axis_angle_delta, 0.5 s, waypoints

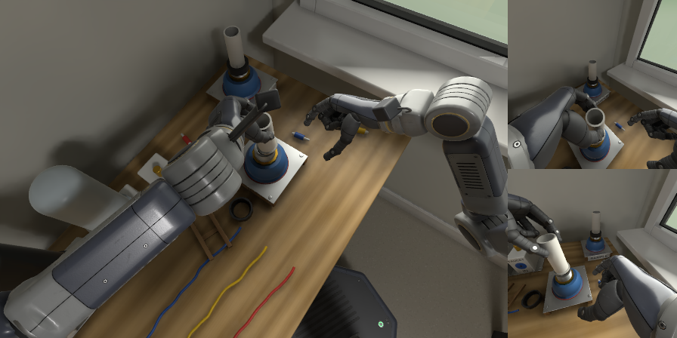R 429 -129 152, 8 57 -81, 99 -13 0, 49, tips 15 3 124, 15 91 126, 7 43 75, -10 41 66, -21 39 60. L 483 -26 215, 1 -58 -82, -100 -2 0, 32, tips 16 -20 124, 24 -66 125, 7 -67 126, -10 -43 56, -22 -42 51. Base. Camera 226 90 654, 38 -13 -91, -49 -87 -9

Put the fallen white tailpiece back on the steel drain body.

right position: 0.0 0.0 0.0; gripper: 4.9; thumb: 0.0 0.0 0.0; index: 0.0 0.0 0.0; middle: 0.0 0.0 0.0; ring: 0.0 0.0 0.0; little: 0.0 0.0 0.0
left position: 0.5 0.0 -0.5; rotation: 1.00 0.10 0.01 3.2; gripper: 1.7; thumb: 0.1 -1.3 -0.2; index: -0.1 0.5 -0.1; middle: 0.0 0.7 -0.2; ring: 0.0 0.0 0.0; little: 0.0 0.0 0.0
base: 0.0 0.0 0.0
